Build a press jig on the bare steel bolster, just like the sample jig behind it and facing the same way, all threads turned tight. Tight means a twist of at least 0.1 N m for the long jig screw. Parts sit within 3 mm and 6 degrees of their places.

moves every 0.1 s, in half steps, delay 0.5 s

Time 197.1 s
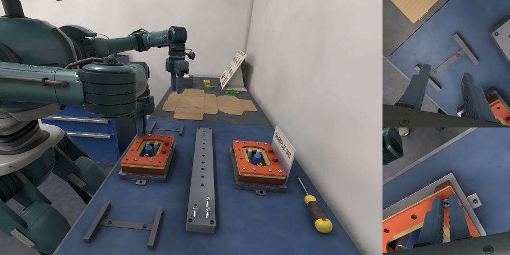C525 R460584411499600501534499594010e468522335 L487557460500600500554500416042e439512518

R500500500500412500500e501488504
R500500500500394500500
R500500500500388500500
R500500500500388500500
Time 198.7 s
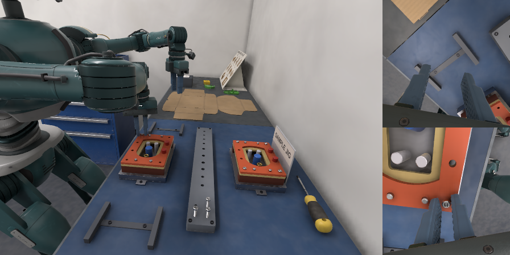C525 R460584411500600501408501461015e468520335 L487557460500600500554500416042e439513518

R500500500500388500500
R500500500500388500500
R500500500500388500500
R500500500500390500500
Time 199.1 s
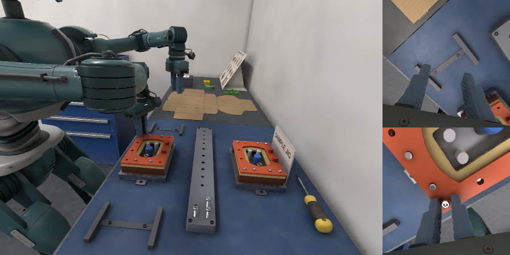C525 R460584411500600501467501406015e468520335 L487557460500600500554500416042e439513518

R500500500500398500500
R500500500500434500500
hold
hold
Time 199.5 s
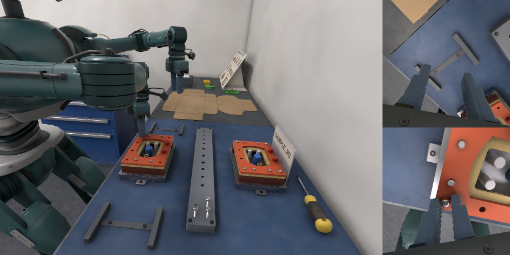C525 R460584411500600502549502413015e468519335 L487557460500600500554500416042e439513518

R500500500500500500485
hold
hold
hold
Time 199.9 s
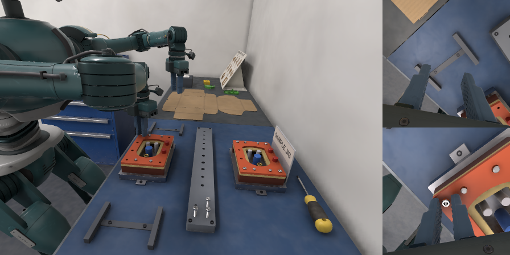C525 R460584411499600502589501455015e468520335 L487557460500600500554500416042e439513518

R500500500500508500500
R500500500500546500500
R500500500500588500500
R501500499500608500500
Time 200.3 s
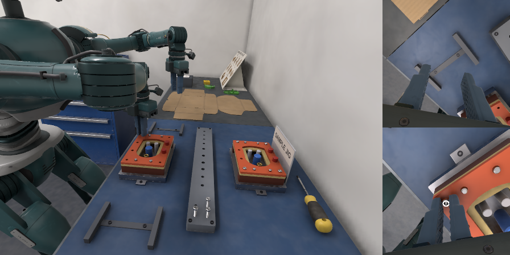C525 R460584411499600502589501455010e468520335 L487557460500600500554500416042e439513518

R501500499500610500500
R501500499500612500500
R501500499500612500500
R501500499500612500500
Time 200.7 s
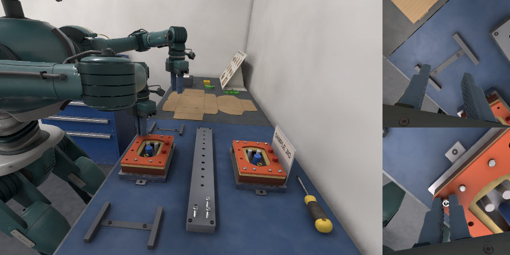C525 R460584411499600502576501436009e468520335 L487557460500600500554500416042e439513518

R501500499500612500500
R501500499499612501500
R501500499499612501500
R501500499499612499500e500494500
